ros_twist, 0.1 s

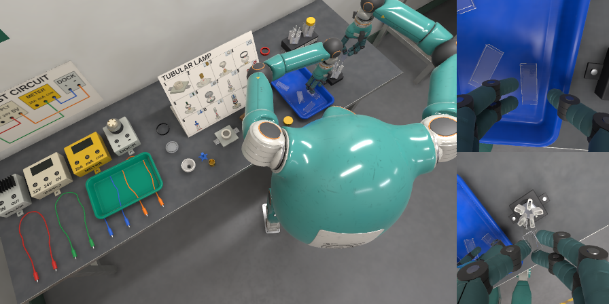R 529 -154 192, 2 -3 -100, 4 -100 3, 1, tips 0 -10 146, 12 12 147, -12 5 145. L 457 -48 55, 0 0 -100, 56 -83 0, 31, tips 0 25 145, 12 -23 147, -12 -24 147. Base. Camera -281 307 1074, 39 4 -92, -1 -100 -5

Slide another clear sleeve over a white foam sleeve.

right_twist: {linear: {x: -0.019, y: -0.009, z: -0.022}, angular: {x: 0.00, y: -0.08, z: -0.08}}
right_gripper: {position: 0.000}
right_thumb: {thumb_x: 0.000, thumb_y: 0.000, thumb_z: 0.000}
right_index: {index_x: 0.000, index_y: 0.000, index_z: 0.000}
right_middle: {middle_x: 0.000, middle_y: 0.000, middle_z: 0.000}
left_twist: {linear: {x: -0.001, y: 0.015, z: -0.020}, angular: {x: 0.00, y: 0.00, z: 0.13}}
left_gripper: {position: 0.031}
left_thumb: {thumb_x: 0.000, thumb_y: 0.000, thumb_z: 0.000}
left_index: {index_x: 0.000, index_y: 0.000, index_z: 0.000}
left_middle: {middle_x: 0.000, middle_y: 0.000, middle_z: 0.000}
cmd_vel: {linear: {x: 0.000, y: 0.000}, angular: {z: 0.00}}
